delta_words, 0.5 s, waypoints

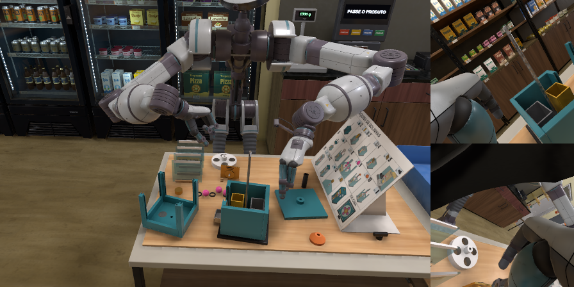R -17 575 1029, 40 91 -10, 60 -18 78, 9, tips 21 38 153, 23 79 155, 9 54 93. L 225 611 779, -11 95 -29, 35 31 89, 33, tips 21 -21 153, 21 -95 155, 8 -54 93. Base. Camera 764, 1 50 87, 100 -1 0

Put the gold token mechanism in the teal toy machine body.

R right 65 down 7 away 12 tipnear 5 ccw 15 tipright 6 close 1t500500500i500500500m500500500 L up 1 tipaway 0 close 1t500499500i500499500m500501500 B500500500
